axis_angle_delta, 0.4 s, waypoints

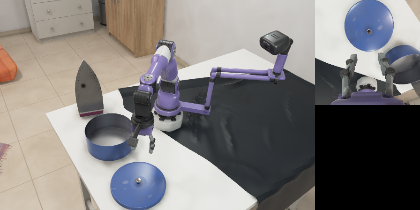R 354 -23 1033, -1 0 -100, 0 -100 0, 47. Camera 988 140 1716, -78 -15 -61, -22 98 4

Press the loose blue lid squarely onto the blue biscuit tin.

position: 2.6 -0.9 -9.7; rotation: -0.25 -0.97 0.03 0.5; gripper: 4.6
